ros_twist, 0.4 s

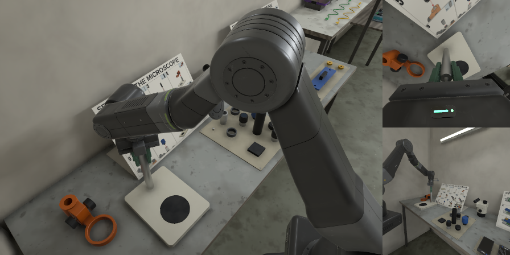R 621 -108 952, 0 0 -100, -81 -59 0, 24. Base. Camera 313 273 1564, 25 -65 -72, -94 -33 -3

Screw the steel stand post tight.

twist: {linear: {x: 0.000, y: 0.000, z: 0.000}, angular: {x: -0.02, y: -0.02, z: -2.22}}
gripper: {position: 0.000}
cmd_vel: {linear: {x: 0.000, y: 0.000}, angular: {z: 0.000}}
